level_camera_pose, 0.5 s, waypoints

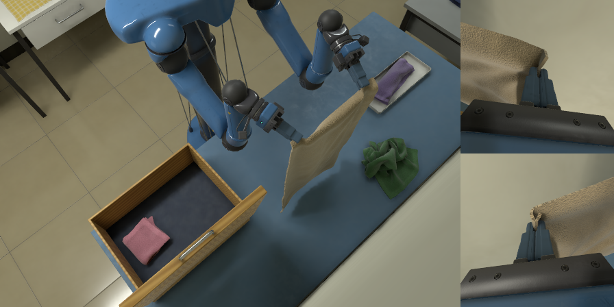R 122 1013 529, 79 28 -55, -19 96 23, 5. L 337 1012 708, 39 28 -87, 19 -96 -22, 4. Base. Camera 2425, -6 90 43, 100 7 0
R531753382579528445481596523005 L584753427539528413519404478004 B500500500

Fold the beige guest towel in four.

R531753382579529446481595523004 L584753427540528412519404478000 B500499500
